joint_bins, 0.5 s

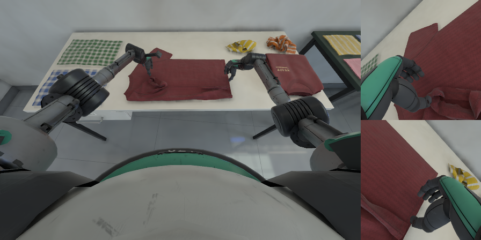R joints 44 22 -26 45 40 -46 -11, 647 -299 846, 0 0 -100, 99 16 0, 46, tips 15 17 124, 21 77 125, 4 77 125, -12 78 122, -28 79 109. L joints 59 12 -55 31 38 -41 23, 685 190 855, -1 0 -100, -100 -1 1, 45, tips 15 -17 124, 21 -77 125, 4 -77 126, -13 -77 122, -28 -79 109. Torso joints 368. Base. Head 0 63. Camera 73 0 1405, 43 0 -90, 0 -100 0

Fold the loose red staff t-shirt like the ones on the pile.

136 129 129 128 128 119 128 122 128 128 128 128 128 128 128 128 128 128 128 128 128 128 128 128 138 129 150 125 113 135 121 128 128 128 128 128 128 128 128 128 128 128 128 128 128 128 128 128 128 128 128 128
